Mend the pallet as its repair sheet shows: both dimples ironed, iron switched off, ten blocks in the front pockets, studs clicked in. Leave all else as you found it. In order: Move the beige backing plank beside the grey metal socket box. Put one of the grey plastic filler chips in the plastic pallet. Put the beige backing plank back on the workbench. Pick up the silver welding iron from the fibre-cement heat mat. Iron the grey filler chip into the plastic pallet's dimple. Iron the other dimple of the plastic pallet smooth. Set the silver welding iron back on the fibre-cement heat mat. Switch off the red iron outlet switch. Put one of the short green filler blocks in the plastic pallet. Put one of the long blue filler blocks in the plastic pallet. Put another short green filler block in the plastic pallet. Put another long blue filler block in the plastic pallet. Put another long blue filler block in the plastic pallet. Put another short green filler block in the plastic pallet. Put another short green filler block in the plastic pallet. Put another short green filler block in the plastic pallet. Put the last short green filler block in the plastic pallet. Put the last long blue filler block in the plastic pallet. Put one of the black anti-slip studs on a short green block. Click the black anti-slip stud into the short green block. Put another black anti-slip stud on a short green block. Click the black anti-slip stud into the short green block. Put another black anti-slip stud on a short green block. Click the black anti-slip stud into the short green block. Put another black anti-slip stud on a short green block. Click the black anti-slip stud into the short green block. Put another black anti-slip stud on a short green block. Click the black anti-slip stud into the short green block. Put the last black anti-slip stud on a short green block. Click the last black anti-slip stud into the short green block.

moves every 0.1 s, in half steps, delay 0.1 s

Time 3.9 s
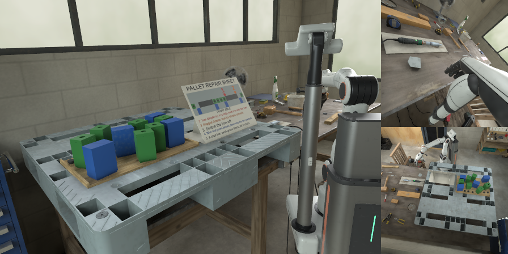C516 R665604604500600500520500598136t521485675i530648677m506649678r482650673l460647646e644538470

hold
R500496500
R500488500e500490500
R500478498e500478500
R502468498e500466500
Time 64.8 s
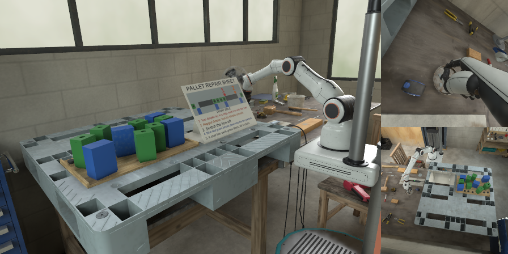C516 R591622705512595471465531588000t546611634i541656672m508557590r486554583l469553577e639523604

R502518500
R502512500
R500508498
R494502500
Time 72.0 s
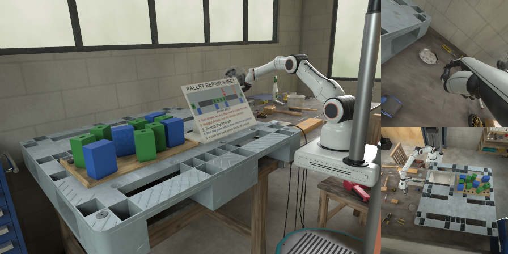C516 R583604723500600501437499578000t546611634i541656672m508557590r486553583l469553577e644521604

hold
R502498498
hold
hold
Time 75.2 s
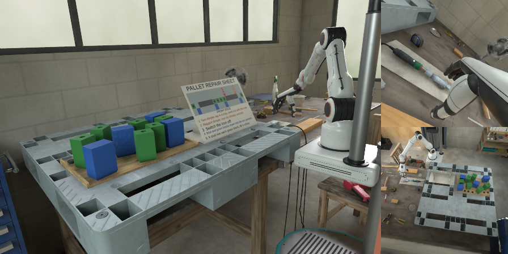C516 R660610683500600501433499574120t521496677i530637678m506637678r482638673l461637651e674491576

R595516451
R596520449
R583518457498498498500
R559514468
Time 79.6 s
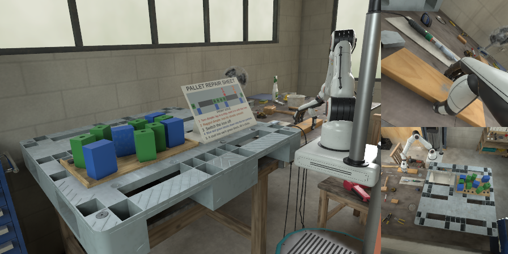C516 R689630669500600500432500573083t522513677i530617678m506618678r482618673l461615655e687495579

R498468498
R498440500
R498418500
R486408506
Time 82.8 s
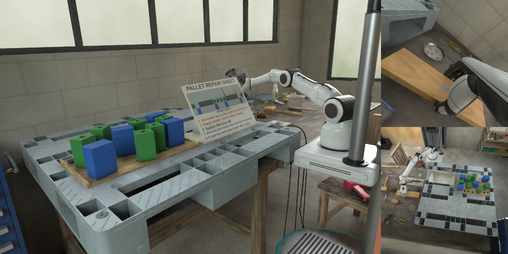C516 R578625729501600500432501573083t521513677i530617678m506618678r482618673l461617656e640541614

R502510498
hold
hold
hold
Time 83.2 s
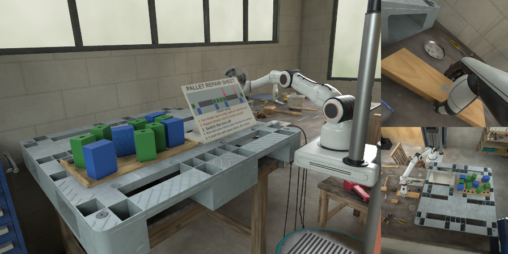C516 R578627729500600500432500574083t521513677i530617678m506618678r482618673l461617656e640541614

hold
hold
R500494498
R500496498
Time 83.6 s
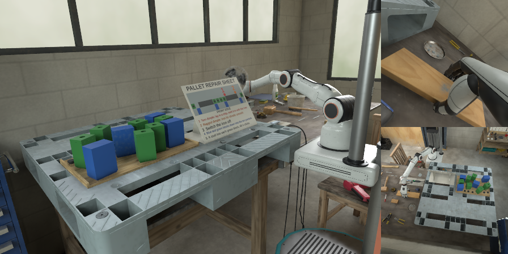C516 R578627730500600500432500574083t521513677i530617678m506618678r482618673l461617656e640541614

R500502498
R502508498
R502510498
R502508496
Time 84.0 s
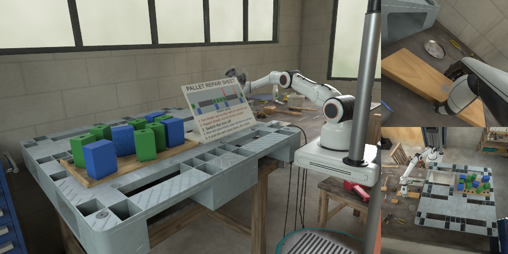C516 R578630730500600500432500574083t521513677i530617678m506618678r482618673l461617656e640542614

R500502496
hold
hold
R500494498
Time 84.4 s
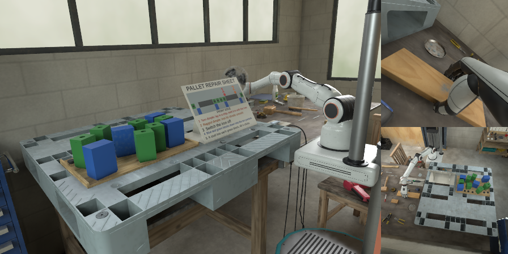C516 R578630730500600500432500574083t521513677i530617678m506618678r482618673l461617656e640542614

hold
hold
hold
hold
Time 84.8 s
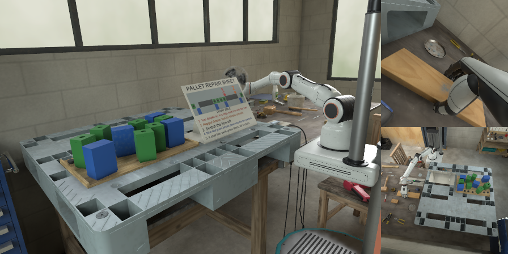C516 R578630730500600500432500574083t521513677i530617678m506618678r482618673l461617656e640542614

hold
hold
hold
R500498498t500526498i499486499m501493500r501496499
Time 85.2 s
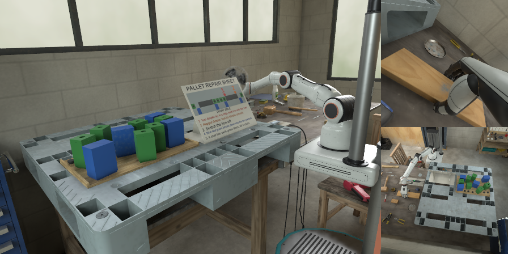C516 R578630730500600500432500574083t521513677i530617678m506618678r482618673l461617656e640542614

Rt500507500i500496500m500498500r500499500
Rt500499500i500501500m500501500r500501500l500501500
R502498496t500499500i500502500m500501500r500502500l500502500
R502498496t500499500i500502500m500502500r500502500l500503500
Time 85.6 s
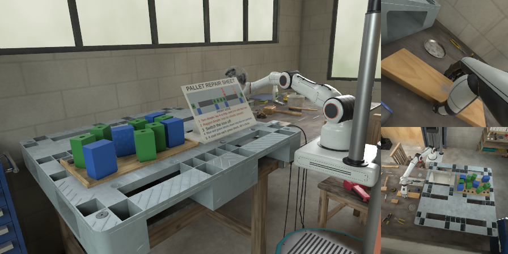C516 R578630730500600500432500574087t521511677i530618678m506619678r482619673l461617656e640543614

Rt500498500i500502500m500502500r500503500l500503500
Rt500495500i500506500m500506500r500507500l500508499
Rt500493500i500509500m500509500r500510500l500511498
Rr500507500
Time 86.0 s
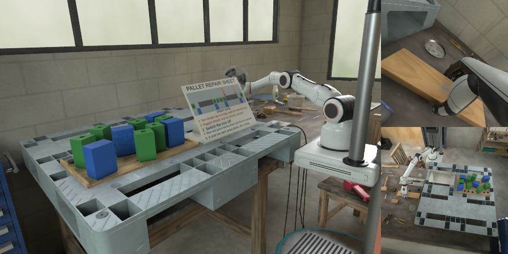C516 R578630730500600500432500574098t521506677i530626678m506625678r482627673l461628654e640542614

Rl500504499
R502494498t500498500i500503500m500503500r500503500l500503499
R502480498
R502460496
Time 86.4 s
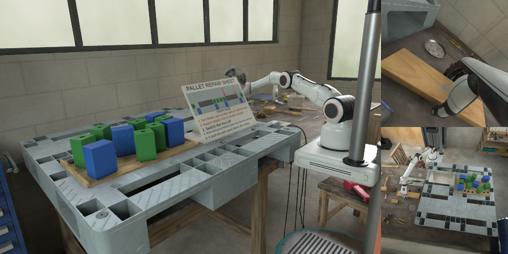C516 R578630730500600500432500574107t521502677i530630678m506630678r482631673l461633653e640542614

R502434496
R504416496t500502500i500498500m500497500r500497500l500497501
R516408492t500508500i500492500m500491500r500492500l500492502
R530412485498498502500t500511500i500489500m500488500r500489500l500488502
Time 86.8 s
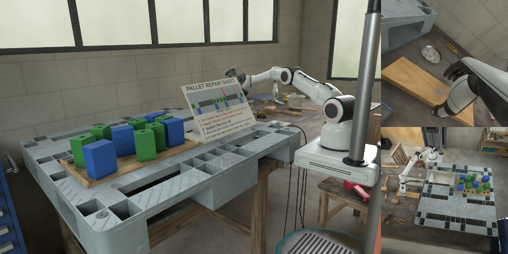C516 R579613729500600500432500574102t521505677i530628678m506627678r482628673l462627655e641534611

R549418480t500511500i500489500m500488500r500489500l499489500
R565426476496500502500t500510500i500489500m500488500r500488500
R573428470496500502500t500509500i500489500m500488500r500488500l500492499
R575432468496498502500t500509500i500488500m500489500r500488500l500495500
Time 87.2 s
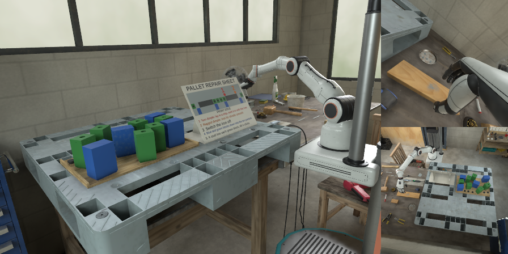C516 R590598725498600500432499573076t522517677i530615678m506613678r482615673l461616655e646523607

R575432470494498502500t500509500i500495500m500494500r500495500l500494500
R577432470494498502500t500502500m500499500r500496500l500496500
R577432470494498502500t500507499i500494499m500497499
R575432468t500501500i500497500m500499500
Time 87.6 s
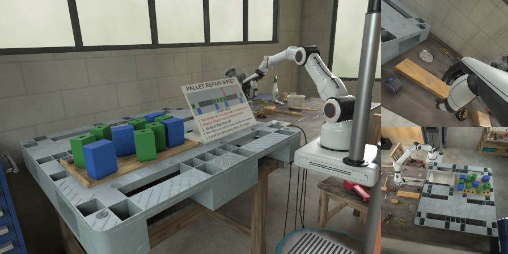C516 R606584719496600498431499573060t522525677i530607678m506605678r482606673l461609655e655511600

R575434470494500502500t500504500i500498500m500498500
R573436472494498502500t501511498i500495499m500497499
R555452478t500501500i500501500m500501500
R535468483i500502500
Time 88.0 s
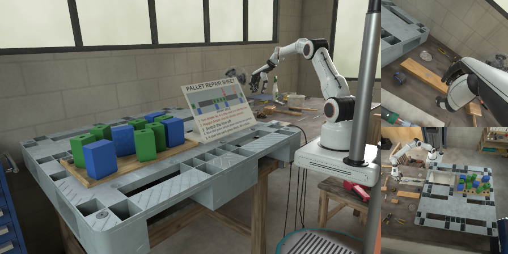C516 R621570713494600496431499572046t522534676i530601677m506602677r482605673l461608655e662503593

R516486490
R506494496
R502500498498500500500
hold
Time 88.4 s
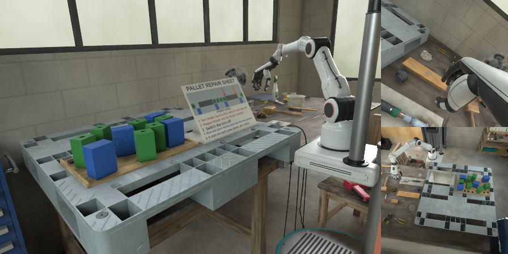C516 R624568712494600494430500572054t521529677i530604678m506605678r482605673l461608655e664502592

hold
hold
hold
hold
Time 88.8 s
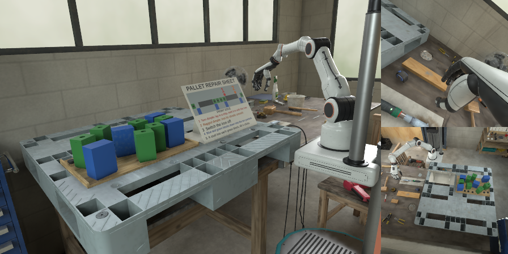C516 R624567712494600494430500572054t521529677i530604678m506605678r482605673l461608655e664502592

R500496496
hold
hold
hold
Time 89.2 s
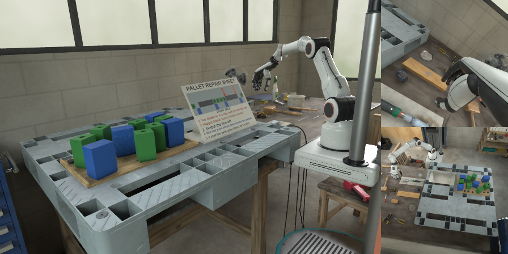C516 R624567711494600494430500572054t521529677i530604678m506605678r482605673l461608655e664502592

B499501500
B495507500
R502498496 B489518500
B481530500
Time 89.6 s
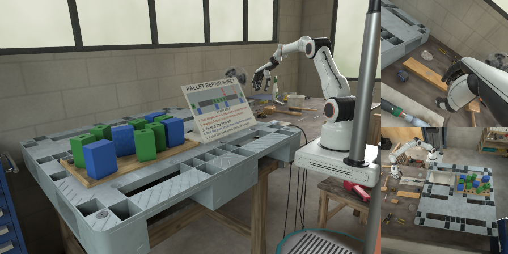C516 R624568708494600494430500572054t521529677i530604678m506605678r482605673l461608655e663502588

B474541499
B470548499
B468550500
B468549500
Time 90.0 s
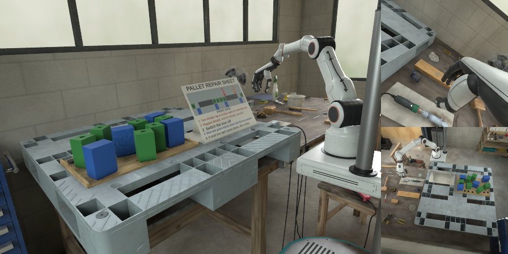C516 R618567688494600494431500572054t521529677i530604678m506605678r482605673l461608655e659501572

B471547499
B475541499
B479532500
B487520500
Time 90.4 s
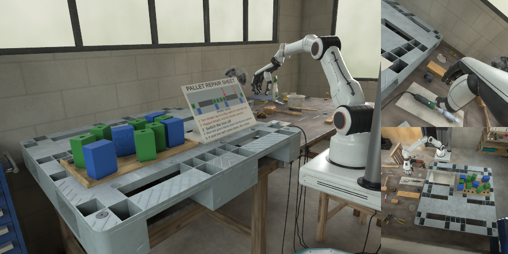C516 R612567665494600495431500572054t521529677i530604678m506605678r482605673l461608655e652502546

B494509500
hold
hold
hold
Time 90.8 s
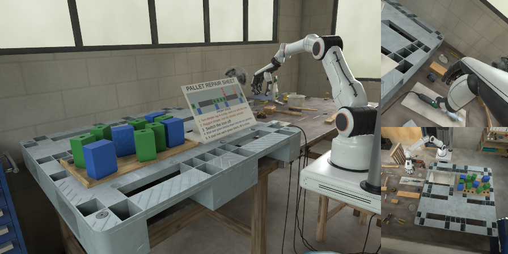C516 R612567663494600494431500572054t521529677i530604678m506605678r482605673l461608655e651501543

hold
hold
hold
hold
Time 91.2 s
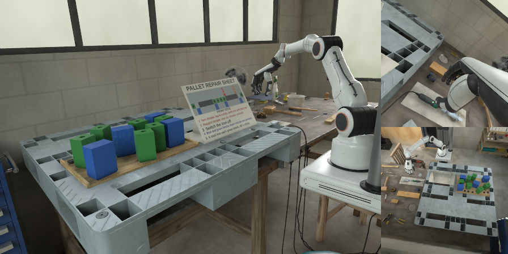C516 R612567663494600494431500572054t521529677i530604678m506605678r482605673l461608655e651502543

R500500498
R500510498e500512500
R500522496e500526500
R500536496e500538500
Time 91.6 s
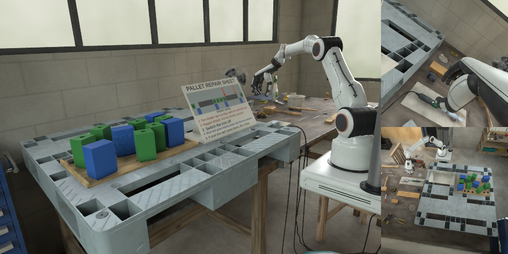C516 R612569663494600494431500572054t521529677i530604678m506605678r482605673l461608655e651502543

R500544498e500542500
R502550498e500542500
R502546496e500542500
R500540496e500542500
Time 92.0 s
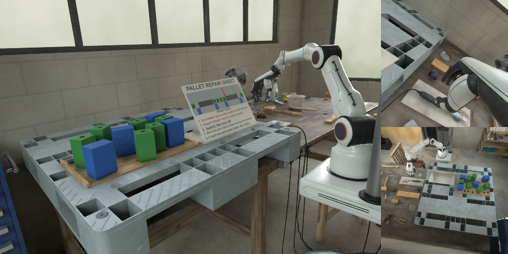C516 R612580663494600494431500572054t521529677i530604678m506605678r482605673l461608655e651511543

R500540498e500544500
R500540498e500542502
R500536498e500540500
R500534496e500540500
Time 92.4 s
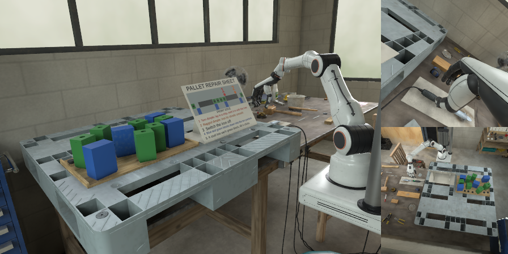C516 R612589663494600494431500572054t521529677i530604678m506605678r482605673l461608655e651520543

R500538496e500542500
R500540498e500542500
R500540498e500542500
R500538498e500542500
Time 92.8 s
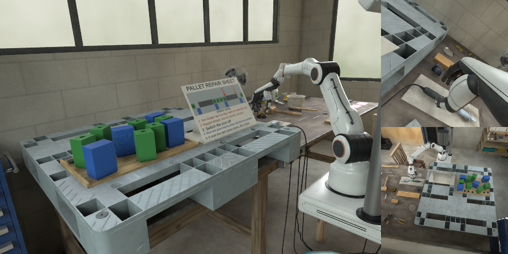C516 R612598663494600494431500572054t521529677i530604678m506605678r482605673l461608655e651529543

R502534496e500542500
R502526498e500542500
R500512498e500524500
hold
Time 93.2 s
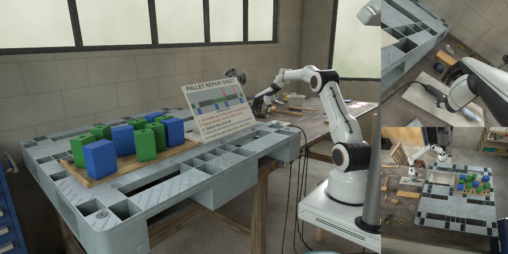C516 R612605663494600494431500572054t521529677i530604678m506605678r482605673l461608655e651538543

R500496498
hold
hold
R498506498
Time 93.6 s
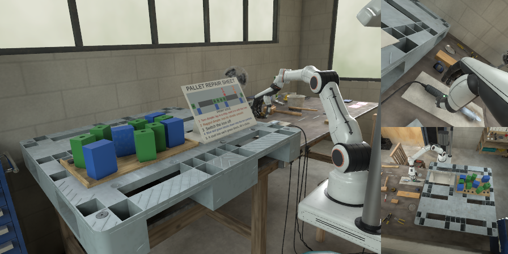C516 R612605663494600494431500572054t521529677i530604678m506605678r482605673l461608655e651539543

R488536508
R480566517
R480566515500498500500
R486546508
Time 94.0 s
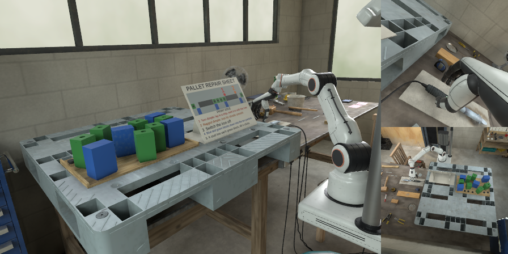C516 R609614665494600494431501572054t521529677i530604678m506605678r482605673l461608655e650541546

R492524504
R496512502
R498504500
hold
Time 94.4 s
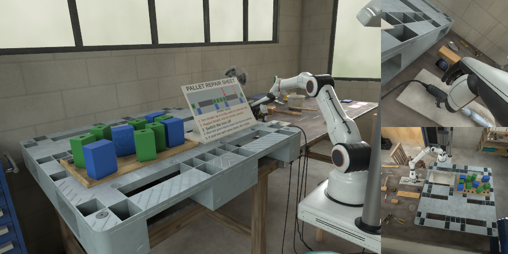C516 R607619667494600494430500571054t521529677i530604678m506605678r482605673l461608655e649544548

hold
hold
R504514498
R508532498498498502500
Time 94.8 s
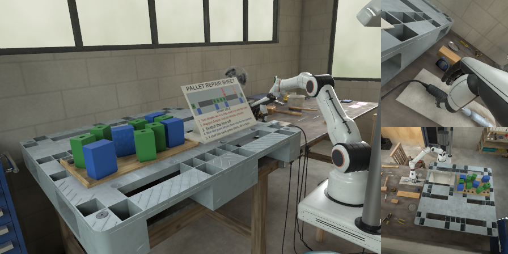C516 R607620667494600494430500571054t521529677i530604678m506605678r482605673l461608655e649544548

R508540498
R504536498t500503500i500498500m500497500r500497500l500497500
R502524496i500499500m500499500
R500514496t500510498i500496499m500497499l500497500
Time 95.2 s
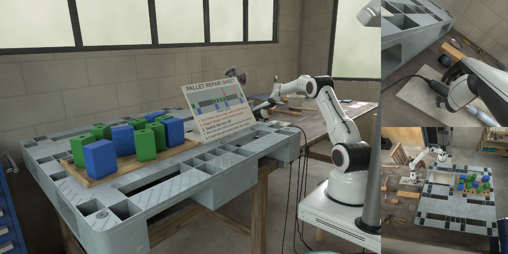C516 R608628666493600493429500571052t522530677i530603678m506603678r482603673l461607655e650545550

Rt500501500i501500500m500499500
Rt500505499i500497500m500497499
Rt500496501i500500501m500499500
hold
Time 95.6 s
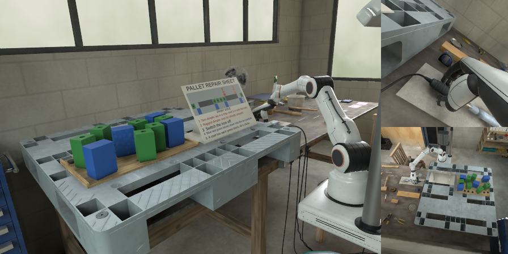C516 R608629666493600493429500571044t522536676i530601678m506601677r482602673l461605655e650545550

hold
R502500498
R502504498
hold
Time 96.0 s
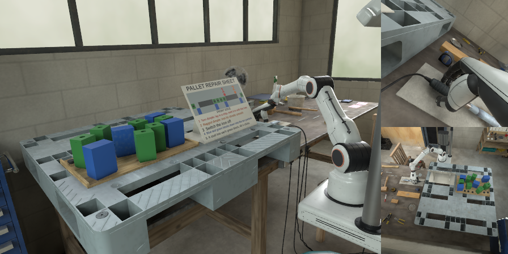C516 R608630666493600493429500571048t521532677i530601678m506601677r482602673l461605655e650545550

R500502498m500501501
hold
hold
hold
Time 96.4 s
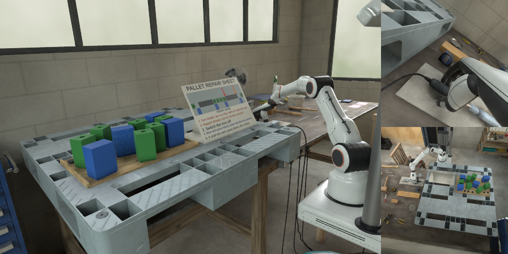C516 R608630666493600494429500571047t521532677i530601678m506600677r482602673l461605655e650545550

R500496498t500501500i500499500m500501501r500496500l500496500
R500492498t500507499i500496499m500499500r500494500l500494500
Rt501517497i500491498m500496499r500494500
Rt502527493i499485497m500492498l500497500
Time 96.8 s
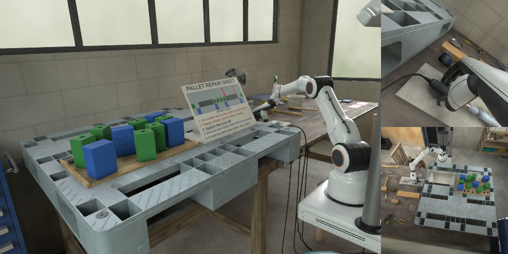C516 R608629666493600493429500571037t522539676i530597677m506599677r482597673l461599655e650545550

Rt500496501i500501501m500499501r500498500
Ri500504501m500497501r500494500l500495500
Rt500501500i500497499m500499500r500498500l500497500
Rt501520495i500489498m500495498r500499500
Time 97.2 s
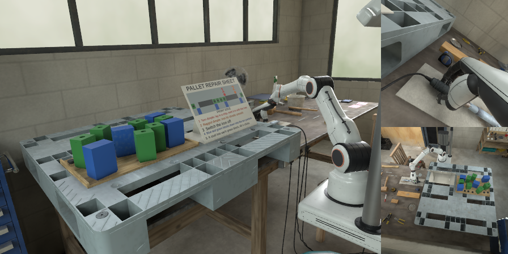C516 R608629666493600493429500571037t522538676i530598678m506595678r482592673l461596655e650545550

Rt503533490i499483496m500493497
Rr500499500l500499500
Ri499483495m500492498r500494498l500498500
Rt502526491
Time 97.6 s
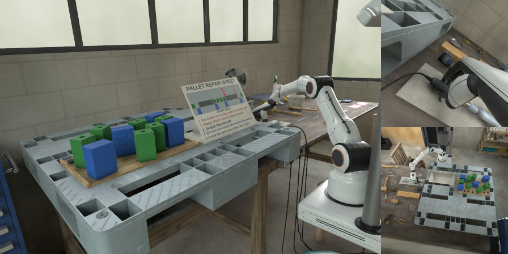C516 R608629666493600493429500571026t522547675i529594677m506594677r482593673l461595655e650545550

Ri500482495l499498500
Ri500483495
hold
hold
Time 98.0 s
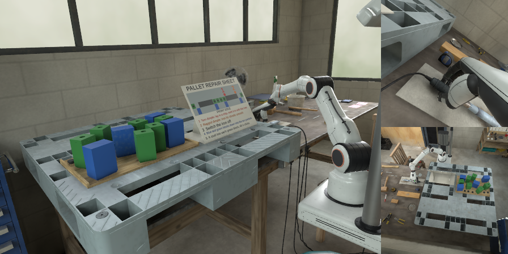C516 R608629666493600493429500571026t522546675i530593677m506593677r482592673l461593655e650546550

R502482498498500508500
R506464498495502518500
R510442500493502526500
R508430498491502532500
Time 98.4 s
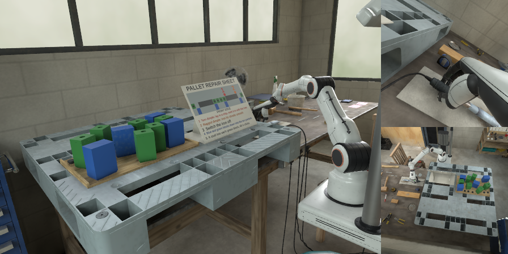C516 R609623666482598490430494571026t522546675i530593677m506592677r482591672l461593655e653546551

R510424500491504536500
R510424500491506536500
R510426498489506536500
R508426498489506536500
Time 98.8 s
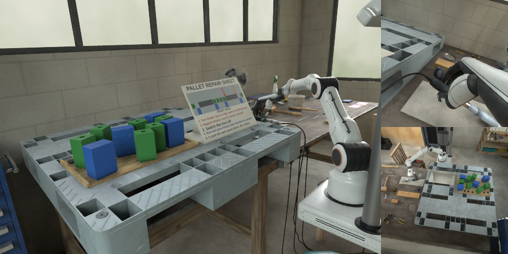C516 R609608667459590485435483574026t522546675i530593677m506592677r482591672l460593655e657547552

R506428498489508534500
R506430498489508534500
R506434496489510534500
R508438498487510534500
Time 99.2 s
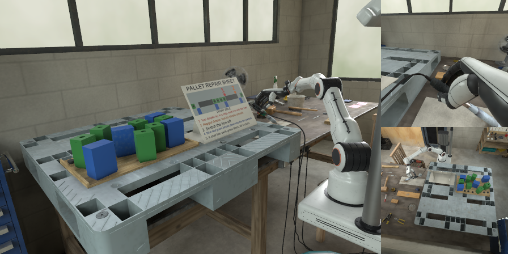C516 R609593667437575482445473579026t522545675i530593677m506592677r482591672l460593655e662548552

R506440496487510534500
R506444498487512532500
R502448494487514532500
R502452494487514532500
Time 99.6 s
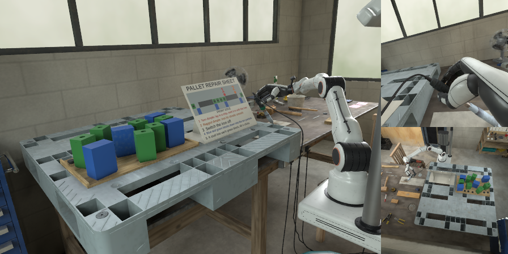C516 R610578666417552482462469587026t522545675i530593677m506592677r482591672l460593655e664545550

R504456494485514530500
R504460496485514530500
R502464494483516531500
R500466492483516529500
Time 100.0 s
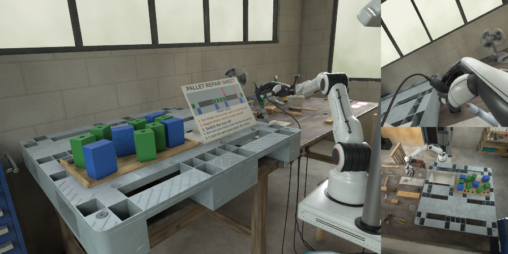C516 R610570666406532486476471593026t521545675i530593677m506592677r482591672l460593655e665542547

R498464490483516529500
R498460490483516529500
R500450492481516527500
R502440488481514525500
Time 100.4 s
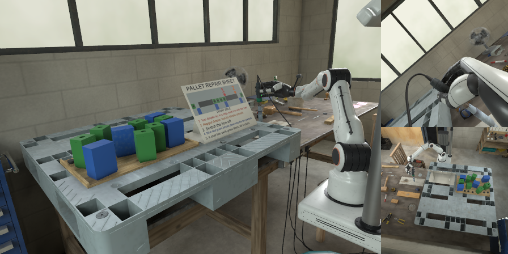C516 R609561666401509496494481598026t521545675i530593677m505592677r482591672l460593655e663537540

R503430470483508521500
R506426450486500514500
R512430428492490506500
R515442415498480500500
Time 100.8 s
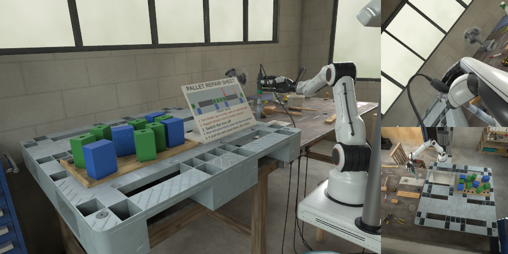C516 R611546659400495499500492600026t521545675i530593677m505592677r482592672l460593655e662529529

R517448409500476498500t503528490r501497499
R519446407502474498500
R519444407502474498500
R515446407502472498500
